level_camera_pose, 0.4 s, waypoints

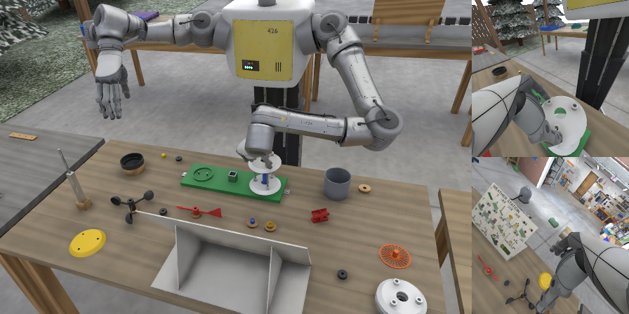R -359 433 882, 0 100 0, -7 0 -100, 104, tips 9 -10 133, 25 112 135, 6 113 135, -11 113 131. L 35 699 929, 35 89 30, 69 -3 -72, 48, tips 12 -8 134, 16 -96 135, 7 -48 68, -11 -46 61. Base. Camera 847, -4 59 81, 100 7 0
R410608471500600500493500400104t500500500i500500500m500500500r500500500 L509675482535589530569497428048t500500500i500500500m500500500r500500500 B500500500

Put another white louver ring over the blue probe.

L509676482531591527568498427032t500492500i500509500
